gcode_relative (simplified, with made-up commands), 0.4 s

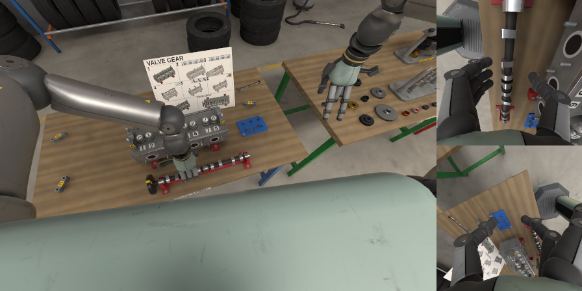R 492 -443 315, -1 0 -100, -99 17 1, 42, tips 0 -31 145, 23 103 129, 0 29 147, -23 102 129. L 356 82 116, 0 0 -100, 99 16 0, 64, tips 0 44 145, 23 -37 147, 0 -38 147, -23 -37 147. Base. Camera 117 -10 783, 44 -6 -90, -13 -99 0

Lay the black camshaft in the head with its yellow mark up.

T1 G91 G1 X0.0 Y0.0 Z0.0 A0.0 B0.0 C0.0 S42.1
T2 G91 G1 X-3.0 Y1.5 Z-4.5 A0.0 B0.0 C0.0 S59.8
T2 M100 (thumb) 0.0 -2.5 0.0
T2 M100 (index) 0.0 0.2 -0.1
T2 M100 (middle) 0.0 -0.5 -0.1
T2 M100 (ring) 0.0 0.1 -0.1
